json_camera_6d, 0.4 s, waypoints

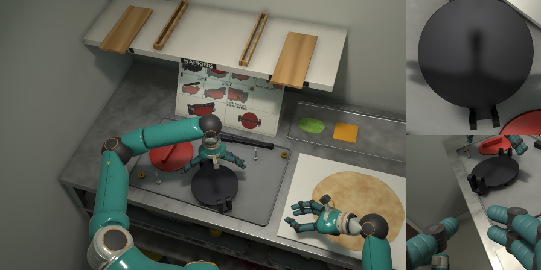R 265 235 1300, -73 -1 68, 59 -50 63, 28, tips 0 -23 145, 12 22 147, -12 22 147. L 38 118 1528, 7 63 78, -99 14 -3, 126, tips 0 102 126, 12 -100 130, -12 -98 133. Base. Camera 1374, -7 -62 -78
{"right": {"position": [0.265, 0.235, 1.300], "rotation": [-0.332, -0.866, -0.375, 0.594, -0.500, 0.630], "gripper": 0.028, "thumb": [0.000, -0.023, 0.145], "index": [0.012, 0.022, 0.147], "middle": [-0.012, 0.022, 0.147]}, "left": {"position": [0.038, 0.118, 1.528], "rotation": [0.128, 0.766, -0.630, -0.989, 0.145, -0.025], "gripper": 0.126, "thumb": [0.000, 0.102, 0.126], "index": [0.012, -0.100, 0.130], "middle": [-0.012, -0.098, 0.133]}, "base": [0.000, 0.000, 0.000]}

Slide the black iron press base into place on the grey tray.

{"right": {"position": [0.266, 0.234, 1.300], "rotation": [-0.331, -0.866, -0.375, 0.594, -0.500, 0.630], "gripper": 0.028, "thumb": [0.000, -0.023, 0.145], "index": [0.012, 0.022, 0.147], "middle": [-0.012, 0.022, 0.147]}, "left": {"position": [0.036, 0.129, 1.521], "rotation": [0.300, 0.726, -0.619, -0.951, 0.276, -0.137], "gripper": 0.126, "thumb": [0.000, 0.103, 0.125], "index": [0.012, -0.102, 0.128], "middle": [-0.012, -0.103, 0.128]}, "base": [0.000, 0.000, 0.000]}
